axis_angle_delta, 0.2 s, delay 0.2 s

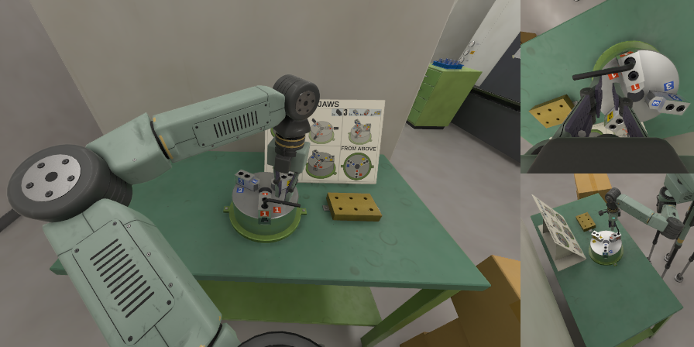R 619 46 163, 0 1 -100, 18 98 1, 17. Base. Camera 240 20 527, 76 18 -63, 23 -97 0

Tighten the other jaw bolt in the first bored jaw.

position: -7.4 2.5 0.0; rotation: -0.06 0.03 -1.00 3.9
base: 0.0 0.0 0.0
